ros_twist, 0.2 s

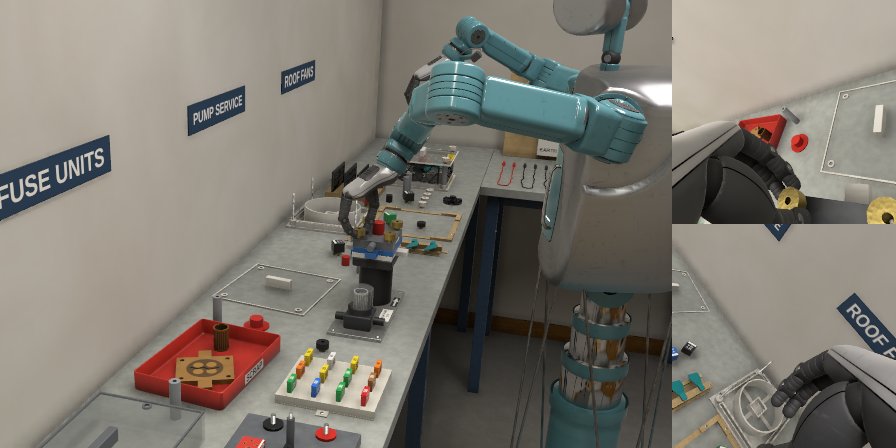R 473 -340 345, 0 0 -100, 97 26 0, 36, tips 14 21 124, 24 72 125, 6 73 125. L 517 198 177, -2 1 -100, -73 -69 1, 16, tips 17 -31 124, 23 -61 125, 7 -63 125. Base. Camera 190 1695 699, 23 -92 -32, -97 -26 4

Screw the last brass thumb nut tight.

right_twist: {linear: {x: 0.000, y: 0.000, z: 0.000}, angular: {x: 0.00, y: 0.00, z: 0.00}}
right_gripper: {position: 0.036}
right_thumb: {thumb_x: 0.000, thumb_y: 0.000, thumb_z: 0.000}
right_index: {index_x: 0.000, index_y: 0.000, index_z: 0.000}
right_middle: {middle_x: 0.000, middle_y: 0.000, middle_z: 0.000}
left_twist: {linear: {x: -0.007, y: -0.004, z: -0.001}, angular: {x: -0.04, y: 0.00, z: -2.10}}
left_gripper: {position: 0.001}
left_thumb: {thumb_x: 0.000, thumb_y: 0.000, thumb_z: 0.000}
left_index: {index_x: 0.000, index_y: 0.000, index_z: 0.000}
left_middle: {middle_x: 0.000, middle_y: 0.000, middle_z: 0.000}
cmd_vel: {linear: {x: 0.000, y: 0.000}, angular: {z: 0.00}}
